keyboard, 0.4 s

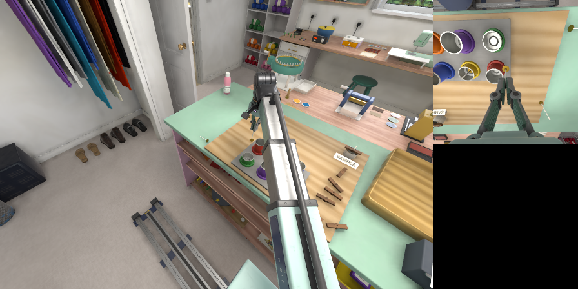R 179 539 605, 0 100 0, -73 0 69, 2. Base. Camera 724, 0 74 68, 100 0 0

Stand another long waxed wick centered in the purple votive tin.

> d30 r16 s87 x2
